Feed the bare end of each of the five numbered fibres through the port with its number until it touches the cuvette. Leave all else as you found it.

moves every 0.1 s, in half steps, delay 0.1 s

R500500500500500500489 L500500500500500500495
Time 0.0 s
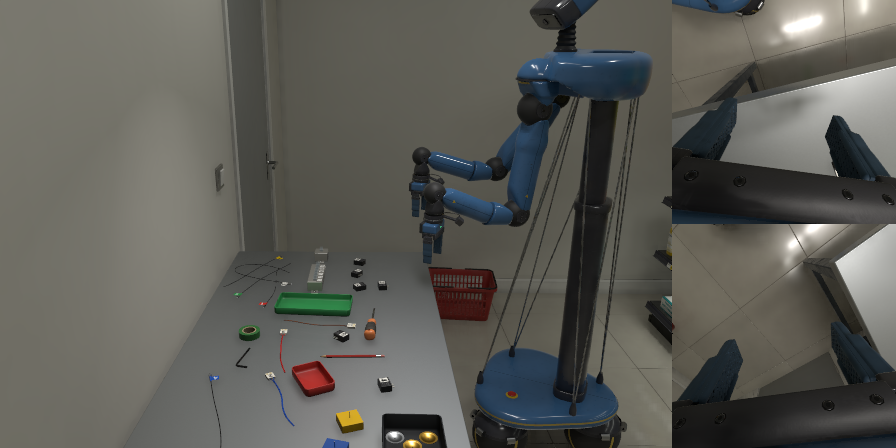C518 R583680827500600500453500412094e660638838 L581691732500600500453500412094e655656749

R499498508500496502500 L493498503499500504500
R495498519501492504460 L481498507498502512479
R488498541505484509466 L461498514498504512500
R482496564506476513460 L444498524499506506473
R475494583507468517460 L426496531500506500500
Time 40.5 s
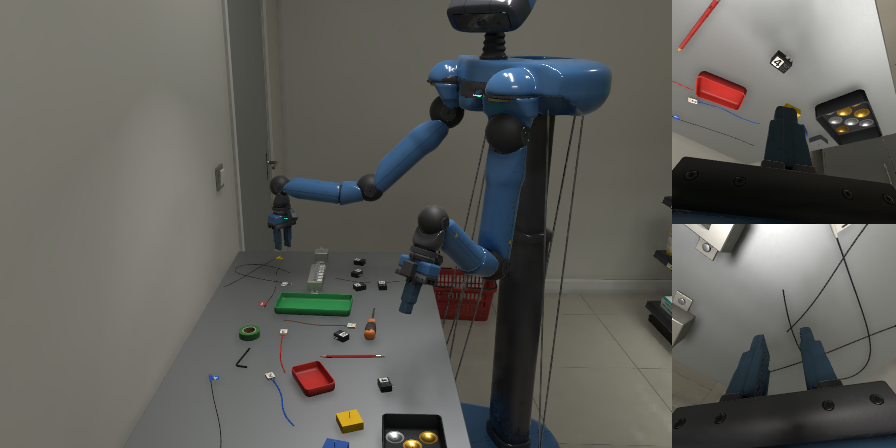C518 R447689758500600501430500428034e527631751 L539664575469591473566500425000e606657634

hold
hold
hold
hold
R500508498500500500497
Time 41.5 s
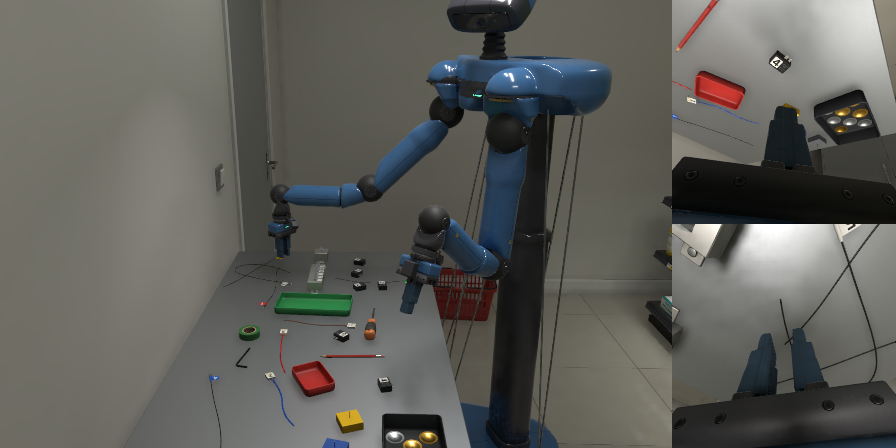C518 R449700757500600501430501428020e528632750 L539664575469591473566500425000e606657634

R503538494
R503524496
R502510500
R502502500500500500497
hold
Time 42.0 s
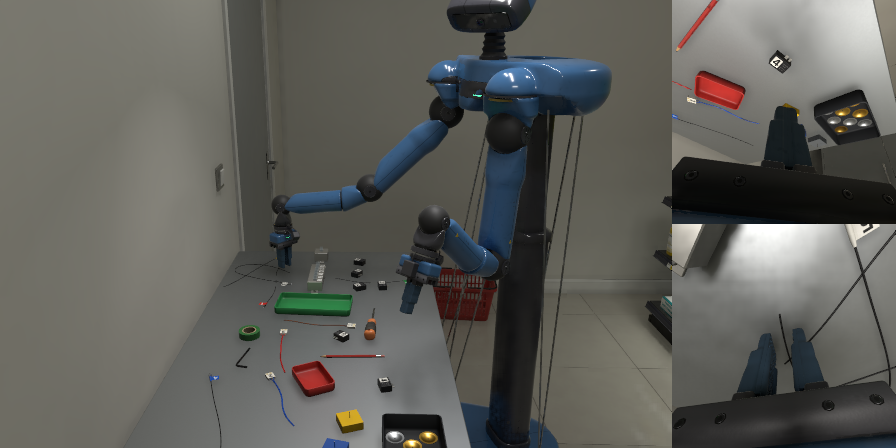C518 R449706756500600501430501428020e527632750 L539664575469591473566500425000e606657634

hold
hold
hold
R500510500
R500518500
R500522500500500500497
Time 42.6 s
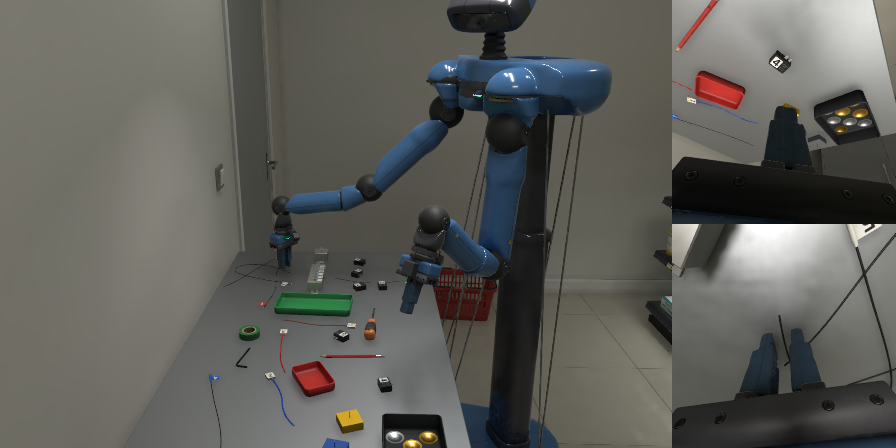C518 R449708756500600501430501428017e527631750 L539664575469591473566500425000e606657634

R498522502
R500518500
R500510500
hold
hold
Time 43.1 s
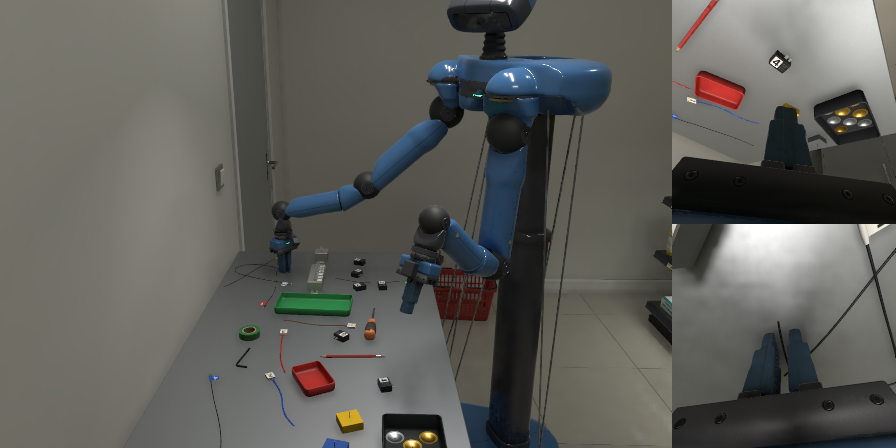C518 R449712756500600501430500428014e525629750 L539664575469591473566500425000e606657634

hold
hold
hold
R500502500500500500497
hold
hold
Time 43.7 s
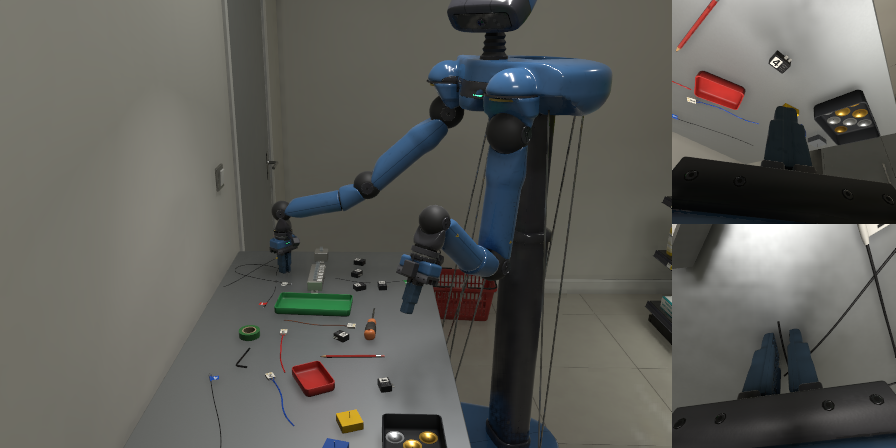C518 R449712756500600500430500428012e525629750 L539664575469591473566500425000e606657634

R500502500500500500497
hold
R502502500500500500497
hold
R502502500500500500497
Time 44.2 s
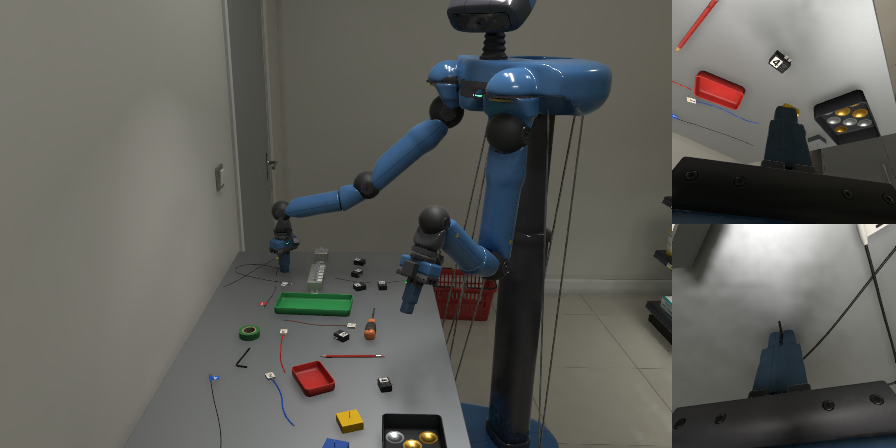C518 R449712756500600500430500428002e525629750 L539664575469591473566500425000e606657634

hold
hold
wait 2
R504502499
R509500495
R514498490
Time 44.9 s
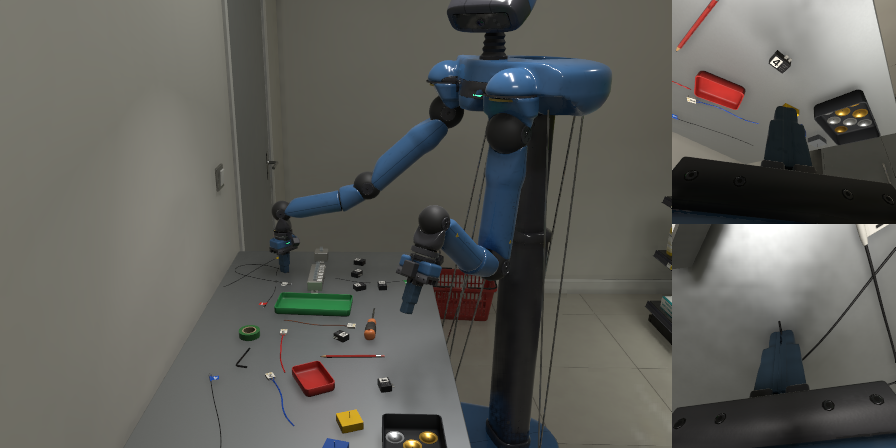C518 R449712756500600500430500428000e526630750 L539664575469591473566500425000e606657634

R516498486
R514498488
R512498490
hold
hold
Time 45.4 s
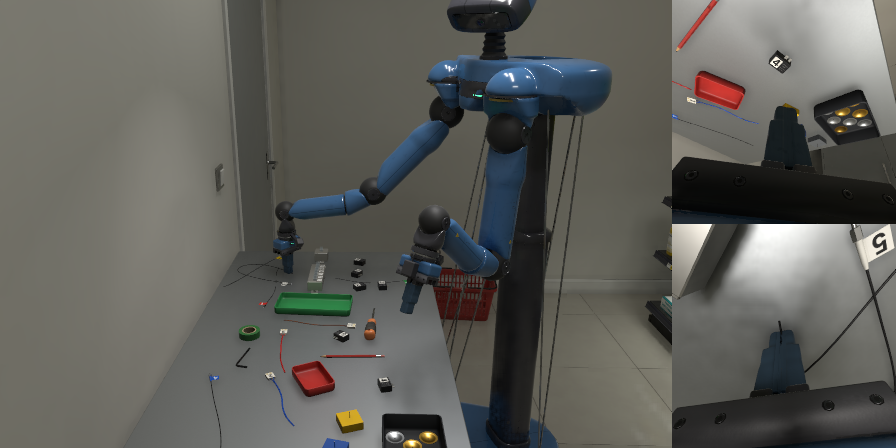C518 R453712753500600500430500428000e531635748 L539664575469591473566500425000e606657634

R500498500
hold
hold
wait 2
R500500500500500500516
hold
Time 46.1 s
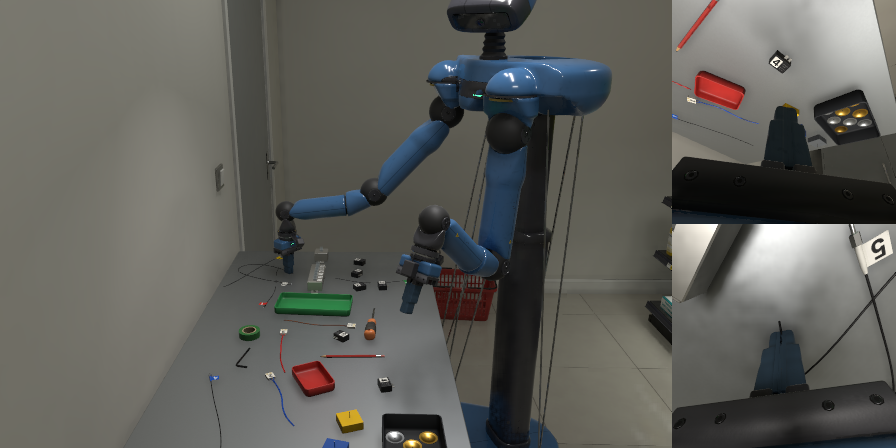C518 R453712753500600500430500428000e531635748 L539664575469591473566500425000e606657634

hold
hold
hold
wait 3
R500496500
R500492500
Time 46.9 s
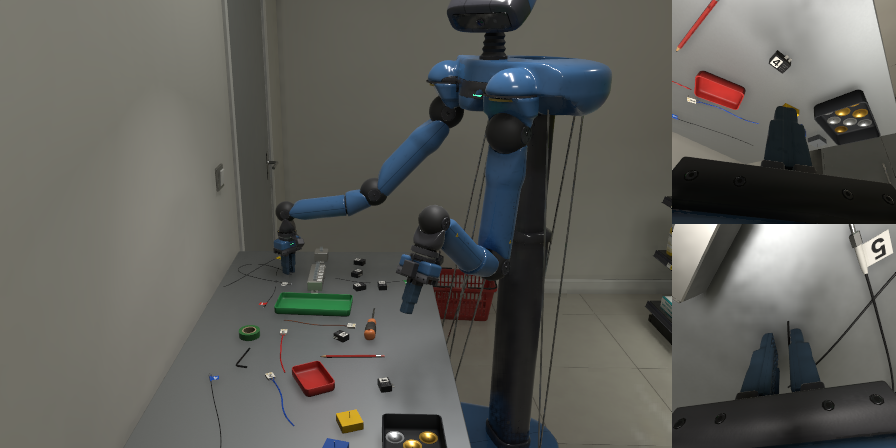C518 R453711753500600500430500428016e531635748 L539664575469591473566500425000e606657634

R498486502
R496482501
R489480504
R485482506
R485488506500502500500
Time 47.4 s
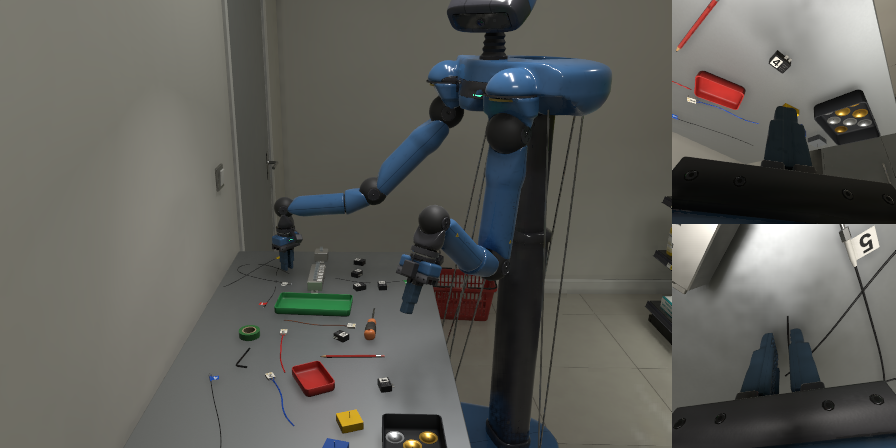C518 R451707753500600500430500428016e529633749 L539664575469591473566500425000e606657634

R489496506
hold
hold
R500500500
hold
hold
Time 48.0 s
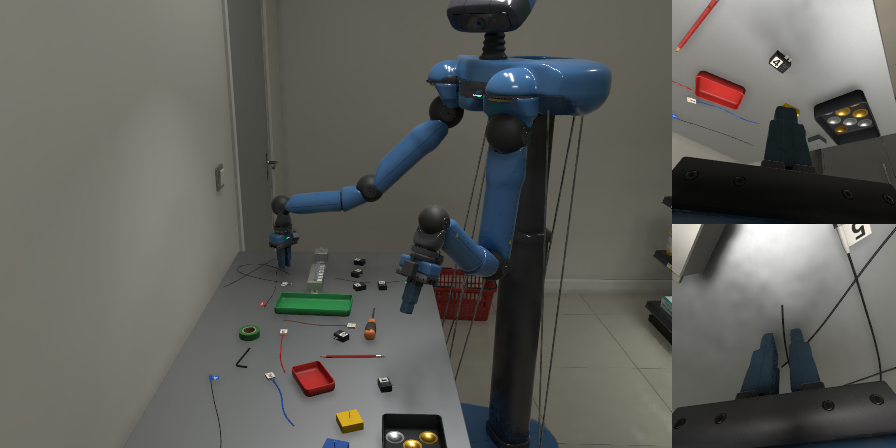C518 R449706754500600500430500429016e527631749 L539664575469591473566500425000e606657634

R498508502500504500500
R495518503500508500500
R495524503500510500500
R495524503500510500500
R498516502500506500500
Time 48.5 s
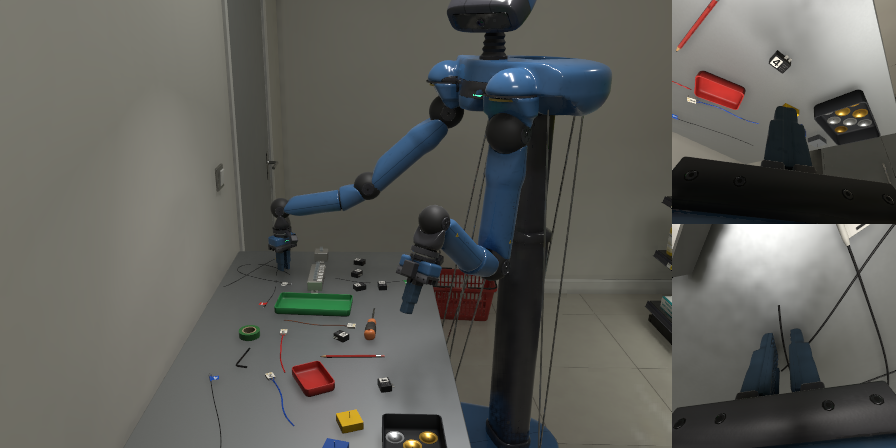C518 R448710755500600500426500432016e525629750 L539664575469591473566500425000e606657634

R500508500
R502504500
hold
hold
hold
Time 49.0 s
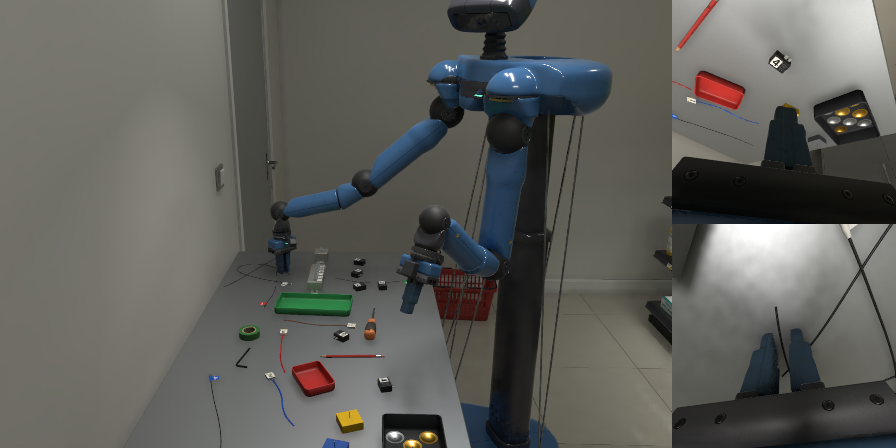C518 R448712755500600500424500435016e523627750 L539664575469591473566500425000e606657634

R502504500500500500497
hold
hold
R500504500502500500497
R500504500502500500497
R500504500500500500500
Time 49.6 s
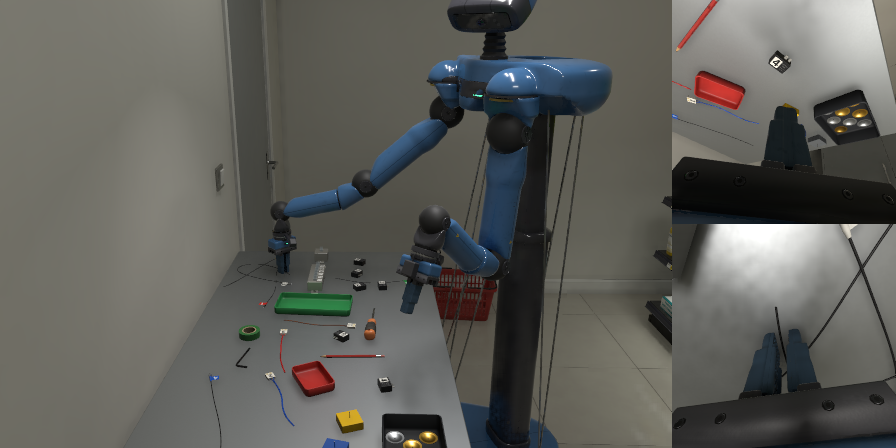C518 R448712755500600501424500435010e523627750 L539664575469591473566500425000e606657634

R502504500500500500497
hold
R502504500500500500497
hold
hold
